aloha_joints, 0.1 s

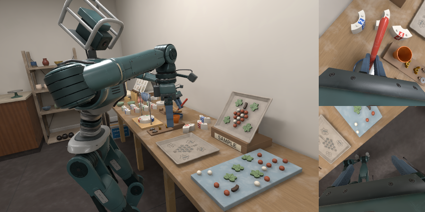R joints 117 73 -102 120 -76 98 -132, 364 -314 313, 0 0 -100, 0 -100 0, 110. L joints 70 80 -91 84 116 -48 -54, 478 458 117, 37 -36 -86, -69 -73 0, 13. Torso joints 432. Base. Camera 348 -926 528, -2 96 -27, 100 0 -8
[1.224, 1.397, -1.587, 1.459, 2.017, -0.831, -0.942, 0.12, 2.040, 1.273, -1.774, 2.100, -1.328, 1.714, -2.311, 1.00, 0.432, 0.000, 0.000, 0.000]

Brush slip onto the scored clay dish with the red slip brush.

[1.171, 1.355, -1.593, 1.405, 2.050, -0.785, -1.005, 0.00, 2.040, 1.273, -1.774, 2.100, -1.328, 1.714, -2.311, 1.00, 0.432, 0.000, 0.000, 0.000]
